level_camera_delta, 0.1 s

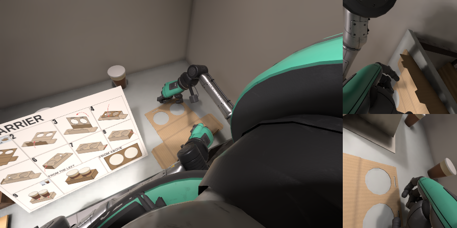R 13 553 432, 5 99 12, -100 5 0, 28, tips 16 17 108, 16 77 109, 6 44 74, -10 41 65, -21 39 59. L 94 501 217, -29 87 41, -82 0 -58, 47, tips 15 -4 123, 15 -90 124, 6 -43 74, -10 -40 66, -21 -39 59. Base. Head -36 54. Camera 593, 2 83 56, 100 -3 0

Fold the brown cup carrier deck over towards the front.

R498502514493515497491t501508498i501492497m500500497r500500497l500501498 L500501503500500500499t499500500i500501500m500500499r500500500l500500500 B500500500
